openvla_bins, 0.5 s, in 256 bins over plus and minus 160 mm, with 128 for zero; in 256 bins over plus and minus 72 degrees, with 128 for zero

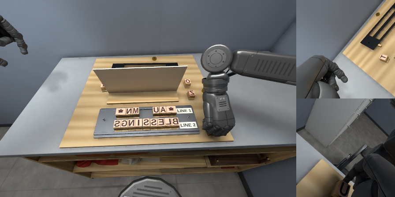R 212 97 402, 2 63 77, 16 76 -63, 14, tips 15 26 124, 15 66 125, 6 44 71, -9 40 63, -21 39 57. L -353 -113 312, 2 63 77, -29 74 -60, 25, tips 15 -19 124, 15 -75 125, 6 -43 74, -9 -40 65, -21 -39 60. Base. Head 7 42. Camera 1271, -2 -63 -77

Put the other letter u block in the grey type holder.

128 114 111 128 129 129 0 128 128 128 128 128 128 128 128 125 127 128 124 128 128 125 128 128 128 128 128 128 66 128 128 128 128 128 128 128 128 128 128 128 128 128 128 128 128 128 128 128 128
